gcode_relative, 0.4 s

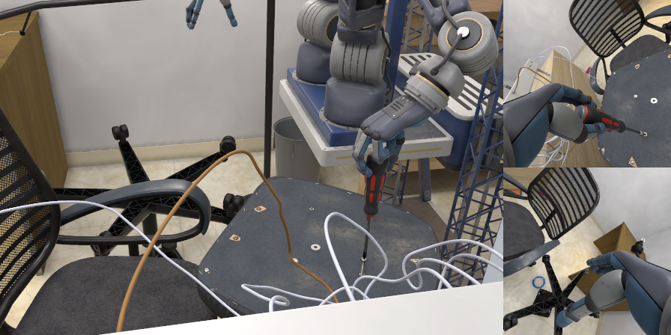R 521 7 951, 0 0 -100, 100 0 0, 81, tips 13 -10 103, 18 89 104, 3 90 105, -11 90 102. L 338 582 881, 4 2 -100, -99 -13 -4, 22, tips 13 -20 104, 21 -54 105, 6 -54 105, -8 -36 47. Camera 650 1224 1289, -16 -84 -51, -98 18 1

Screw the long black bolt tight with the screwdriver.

T1 G91 G1 X0.0 Y0.8 Z0.0
T2 G91 G1 X-2.9 Y-1.5 Z-0.4 A0.2 B0.4 C-50.1 S7.2
